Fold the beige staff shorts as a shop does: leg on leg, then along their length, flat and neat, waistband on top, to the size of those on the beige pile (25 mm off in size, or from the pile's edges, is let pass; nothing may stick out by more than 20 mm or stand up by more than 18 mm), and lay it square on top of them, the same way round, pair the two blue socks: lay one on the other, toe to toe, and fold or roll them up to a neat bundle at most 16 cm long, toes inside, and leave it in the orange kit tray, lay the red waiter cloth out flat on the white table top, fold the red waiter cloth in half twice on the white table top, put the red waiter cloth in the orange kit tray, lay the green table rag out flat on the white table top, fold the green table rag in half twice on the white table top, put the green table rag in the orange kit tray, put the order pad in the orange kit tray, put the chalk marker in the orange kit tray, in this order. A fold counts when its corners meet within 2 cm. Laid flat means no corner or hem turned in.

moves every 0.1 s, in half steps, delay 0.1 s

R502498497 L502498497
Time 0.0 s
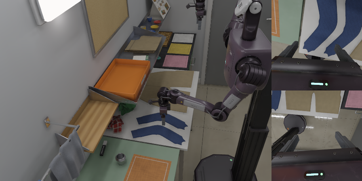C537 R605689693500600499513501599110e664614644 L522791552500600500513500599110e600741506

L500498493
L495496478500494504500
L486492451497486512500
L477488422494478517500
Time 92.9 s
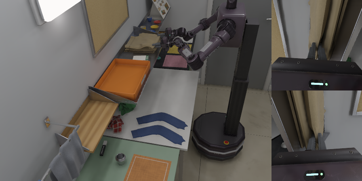C537 R530731757407521529480402506007e645729797 L516731711407520529519598494007e585719611

hold
hold
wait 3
R501500498
hold
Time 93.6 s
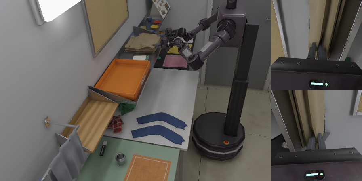C537 R531732757407521529480402506007e645729797 L516731711407520529519598494007e585719611

hold
hold
L507500497
R506498499501500503500 L511500497499500502500
R508498498 L511500497501500503500
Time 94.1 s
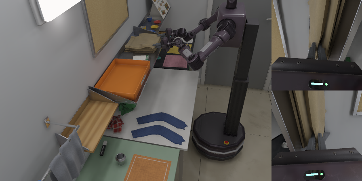C537 R531732757407521529480402506007e645729797 L517732711407520529519598494007e585719611

R508500498501500503500 L511498497
R508498498 L512498496501500503500
R508498498501500503500 L512500496
R508498498 L512498496
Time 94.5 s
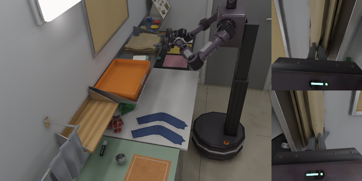C537 R532732757406519529482402506007e646730797 L519732711406518530517598495007e585719611

R508500498501500503500 L512498496501498503500
hold
L506498499
hold
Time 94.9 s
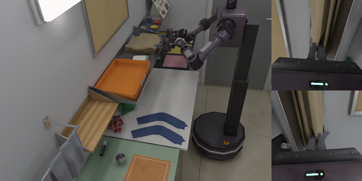C537 R533732757406518529483402506007e646730797 L520732710406517529516599495007e585719612

hold
R504498498500500500521 L503500499500500500522
hold
R503498499
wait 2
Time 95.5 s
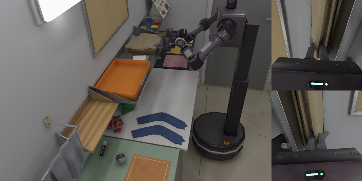C537 R533732756406517529484402506016e646730797 L520730710406516529515599496021e585719612

L506514499
hold
hold
R501506498 L506510499
R501500498 L506504499
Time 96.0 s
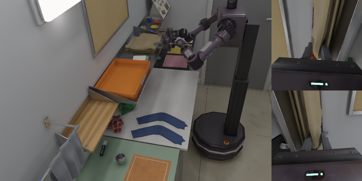C537 R533731757406516529485401506027e646730797 L520730710405515529514599496027e585719612

R503498499 L506500499
R503496499 L506500499
hold
hold
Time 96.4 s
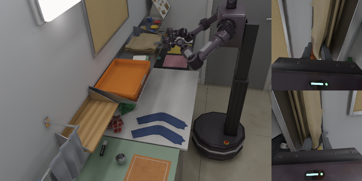C537 R533730757406517529484402506028e646729797 L520730710406516529515599495028e584719612

R507498497 L511502497
R516498493 L519502495
R524498491 L526502492
R527498491 L529502492
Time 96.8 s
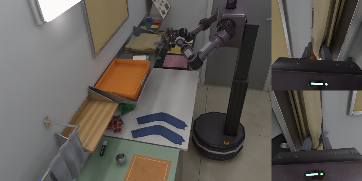C537 R534730756406518529483402506028e646729797 L521729710406516529515599495028e584719612

R526498492 L529502492
R524498491 L529502492
R523498493 L526502492
R521500492 L525502494
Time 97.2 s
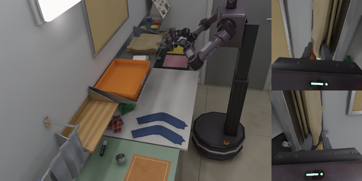C537 R539730755406518529483402506028e647730797 L526729708406516529516599495028e585720612

R527498491 L528498494
R539492486 L534492491
R544488485e512522481 L541488490e513518501
R546488486e520534472 L542488489500500500500e522530502
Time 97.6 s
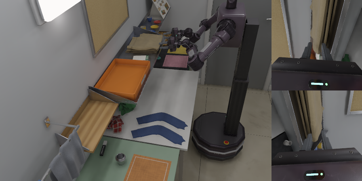C537 R545729753406518529483402506028e648731796 L531729706406517529516599495029e586721612

R537490490e516528477 L532490489e520526503
L517496496
R503498499
hold
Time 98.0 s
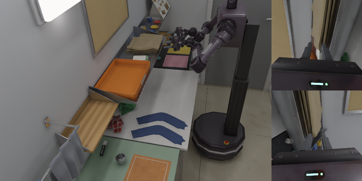C537 R552727750406518529483402506028e652736792 L538727704406517529516599495029e589726612

hold
hold
hold
R508496495 L507496500
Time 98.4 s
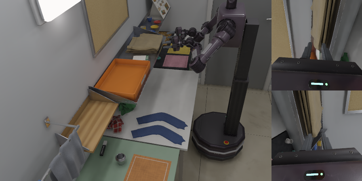C537 R551728751406518529483402506028e651736792 L537728705406517529516599495029e589726613

hold
hold
hold
R490474505501500498491e498508487 L493474507498500499490e504506505
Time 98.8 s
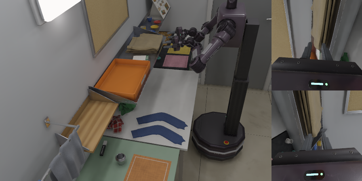C537 R552728750406518529483402506028e651737792 L537727705406517529516599495029e589726613

R479448511499500497481e497516475 L482448514499500497481e506514513
R477440514e492518467 L478438517499500497500e505518522
R477440514499500497473e481510474 L476440516499500497471e498510527
R477438514 L476440516499500497500
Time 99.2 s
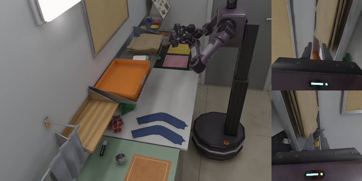C537 R548719752406519529482402506013e651740787 L534719707406519529518598494023e590729616

R474442515499500497500 L475442517499500497500
R462462519497500493500 L467460527497500493500
R451480522496500488500 L457480535497500489500
R448488524497500486500 L452488536497500486500
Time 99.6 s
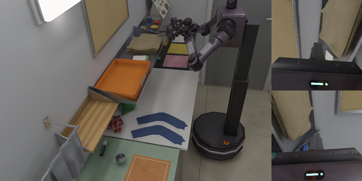C537 R540708756407523529478403507000e644738785 L526708712407523529522597493000e587728623

R449490525497500486500 L451492533495500485500
R449492525495500485500 L453492534495502485500
R449494525495500485500 L453494534497502486500
R455502519494500482500 L458502526494500482500
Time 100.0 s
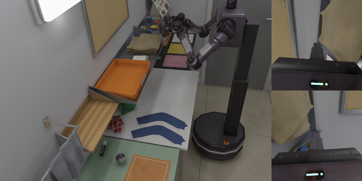C537 R528706762411534529467406510000e639739777 L514706720410534528533594490000e589733636

R462510512492500479500 L462510516493500477500
R464512508491500476500 L465514511494500475500
R464512508491500476500 L468514511493500477500
R466512509493500477500 L468512511491500476500
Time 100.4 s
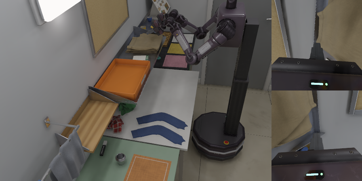C537 R518708766418550526452413515000e630736768 L505708724417550526548587485000e590734651

R468512511493500477500 L466510509492500474500
R468512511491500476500 L468510511494500475500
R469510509493500477500 L470512510495500478500
R483504504497500486500 L482506506496502488500
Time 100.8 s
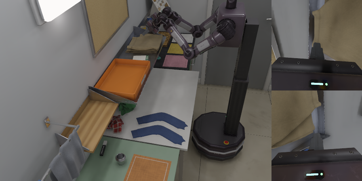C537 R510711769428566523437425520000e620729762 L497711727428566522563575481000e587727663

L497500501498500496500
hold
hold
R503498499500500500500
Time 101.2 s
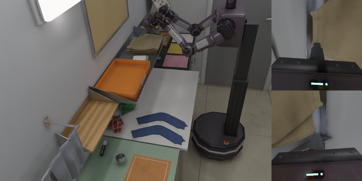C537 R507712769433571522433429521000e617725761 L494712728433571521568571479000e586724667

hold
L498500499
L498500499
hold
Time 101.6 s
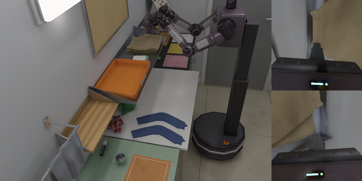C537 R507712769433571521432430521000e617725761 L494712728432571521568571479000e586724667

L504498498
hold
hold
L501498498 B501502500
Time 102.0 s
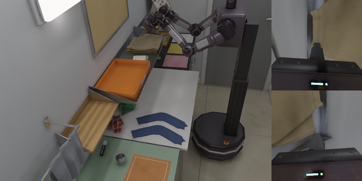C537 R507712769433571521432429521000e617725761 L494712728432571521567571479000e586724667

B506509500
B515520500
B524532500
B528538500
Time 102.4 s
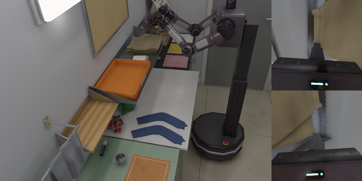C537 R505711768432571521433429522000e613725758 L491711726432570520567571479000e582724664

B528537500
B523530500
B513518500
hold
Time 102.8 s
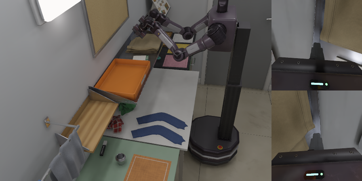C537 R485713753433571522432430521000e597725746 L471714712433571521568570479000e566724653

hold
hold
hold
L486508489501500498500
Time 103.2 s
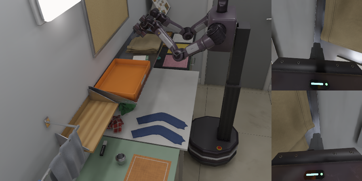C537 R488711755432570521433429522000e596725746 L475711714432570521567571479000e565724651

hold
hold
hold
hold
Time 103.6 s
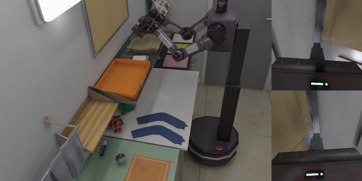C537 R485712753433571522432430521000e596725745 L471713712433571521568570479000e565724652

hold
R491510504497500493500 L492510505497500493500
R476522509495500485500 L478522505495500485500
R470526510494500482500 L474526505494500482500
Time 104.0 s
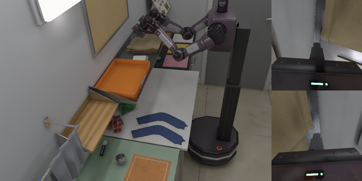C537 R486713755434572521431431522000e595724745 L472713713434572520569569478000e565723653

R473526509494500482500 L477524507494500482500
R479522508496500483500 L483520508496500483500
R485518509495500485500 L489516507495500485500
R494508506 L495510504496502491500
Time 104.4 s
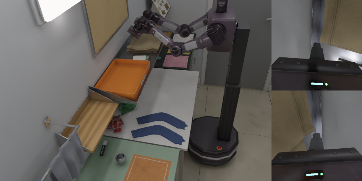C537 R478719757445582518422442525000e589715742 L466719715445581517578558476000e562715658

hold
R504498498500500500500
L503498495
hold
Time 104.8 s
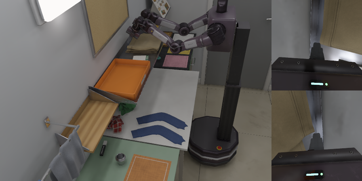C537 R477721758448584516420445526000e588712742 L465720716448584516580554474000e562712660

hold
hold
R503498502 L504496498
R503498502
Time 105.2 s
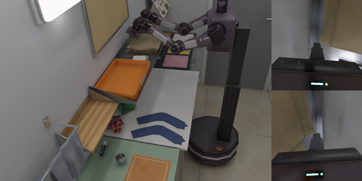C537 R477721757448584516420446526000e588712742 L465721715448584516580554474000e562712660

hold
R503498499
L504498498
hold
R503508499 L504508498
R499524497 L499524497
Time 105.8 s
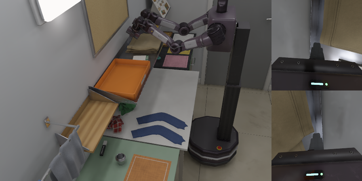C537 R477721758448584516420445526000e587712742 L465720715448584516580554474000e562712660

R497536498 L497534498
R497538498 L497538498
R499532497 L498532499
R501520498 L501520498
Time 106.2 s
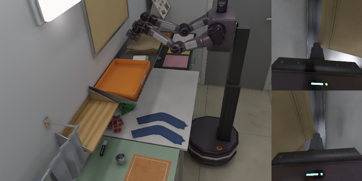C537 R476728758448584516420446526000e588714741 L464727715448584516580554474000e563714660

R503510499 L504510498
R504510500 L505510496
R506510499 L504510498
R504512500 L503510499
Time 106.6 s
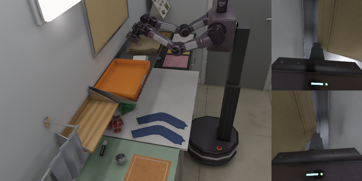C537 R475731758448584516420445525000e589715740 L463731715448584516580554474000e563716659

R503512499 L503510499
R503512499 L504510498
R503510499 L504510498
R503510499
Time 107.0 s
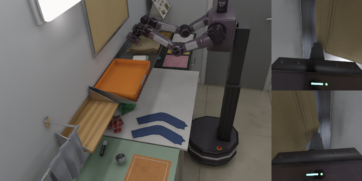C537 R475733757448584516420445525000e589716740 L463733715448584517580555474000e564717659

hold
hold
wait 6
R506496499 L504496498
R506482499 L505482496
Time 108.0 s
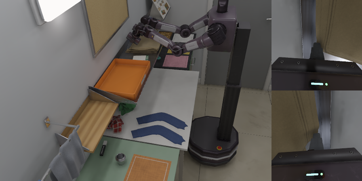C537 R475733757447583516421445525000e589716740 L463733715447583517579555474000e564717659

R506470499 L507470497
R509462496 L509462496
R511462497 L510462495
R509464496 L508466495
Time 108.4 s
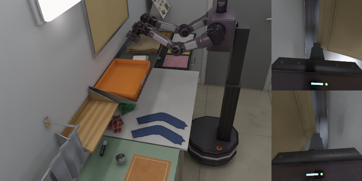C537 R476729757448584516420446526000e589715741 L464728715448584516580554474000e563715659

R507466497 L507466497
R506470499 L506470499
R504480500 L504482498
hold
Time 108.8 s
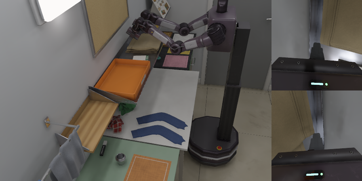C537 R477722757448584516420445526000e588713742 L465721715448584516580554474000e562713659

L504496498
hold
hold
hold
R534486498504500509500 L534492491502498504500
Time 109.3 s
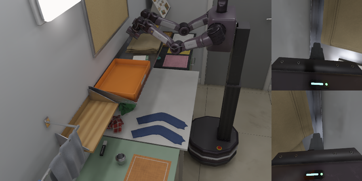C537 R477721757448584516420445526000e587712742 L465720715448584516580554474000e561712659

R567474494507500519500 L567486483503498507500
R583468491508500521500 L585482480502500508500
R583466491507500523500 L585480480502500508500
R580470493505500522500 L581484480501500506500
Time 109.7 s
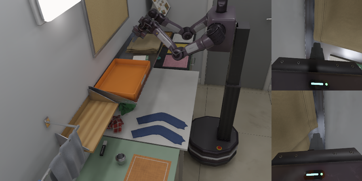C537 R490715756437575520428434523000e596725746 L478717711444581518577559476000e565722653

R575474492506500520500 L575490481501500506500
R571482492507500519500 L570502482e510526461
R570488494507500519500 L567514483e509522463
R571492495506500520500 L567518483e510522464
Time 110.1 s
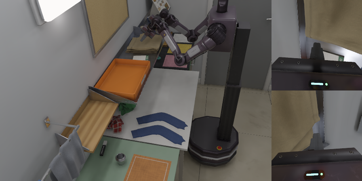C537 R506710754426563523440422519000e609736754 L494716707441578518575562476000e567730644

R572492493506500520500e560522544 L567518483e513522463
R572492493506500520500 L568518481e513520463
R571492492506500520500 L563520482e512516465
R566500492505500515500 L540526489e513514475
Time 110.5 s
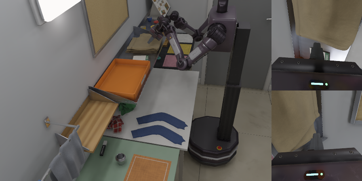C537 R522709753417549526453413515000e623741765 L509720704441578518575562476000e570735634

R561508493504500512500 L515530495e515514488
R556510493504500512500 L503534499e516514493
R555510492504500512500 L503532499e515512495
R547510489504500509500 L504524498e512510496
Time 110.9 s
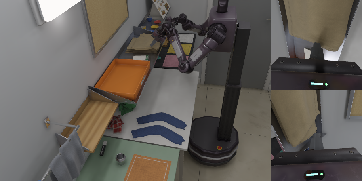C537 R535710751412539527462408512000e638736781 L512727703441579518575562476000e573738629

R539510486501500506500 L504516498e508508498
R534508483501500506500 L502512497e507506500
R531510484 L500512496e506504501
R521508492
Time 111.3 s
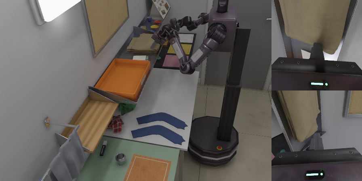C537 R543712750410534528468406510000e644715799 L512731703441579518575562476000e575740628

R511504490500500500500
hold
hold
hold
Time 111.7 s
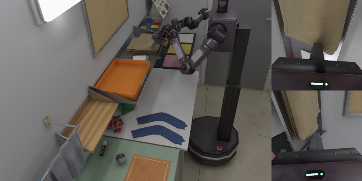C537 R544713749410534528468406510000e644706803 L512732703441579518575562476000e575740627

L502498497
L505486496
L508474495
L509466496
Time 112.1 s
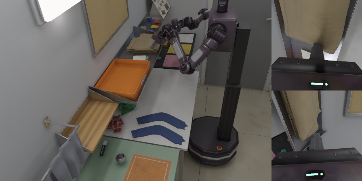C537 R544713749410534528468406510000e644706803 L513730703441579518575562476000e575740628

R503500495 L510466495
L509466494
L508470495
L507482497
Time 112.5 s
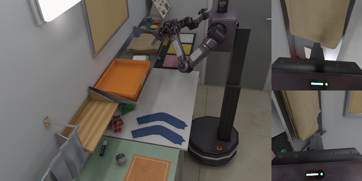C537 R544713749410534528468406510000e644706803 L514723702441579518575562476000e572737629

L504492498
hold
hold
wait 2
R503500492
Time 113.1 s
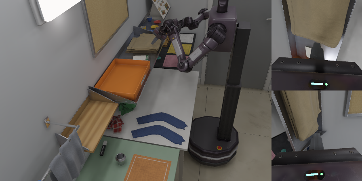C537 R544713749410534528468406510000e644706803 L515721702441579518575562476000e571736630

R504502490
hold
R503500495
hold
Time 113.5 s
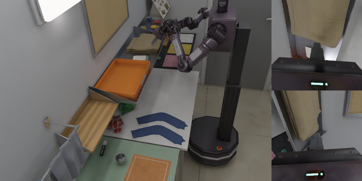C537 R544713749410534528468406510000e644704804 L515721702441579518575562476000e571736630

hold
B500501501
B501506504
B502514508
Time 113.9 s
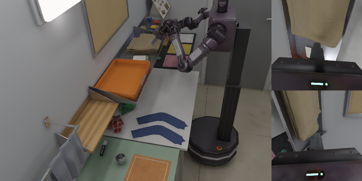C537 R544713749410534528468406510000e644705803 L515721702441579518575562476000e571736629

B503522513
B503529517
B503536521
B504543525
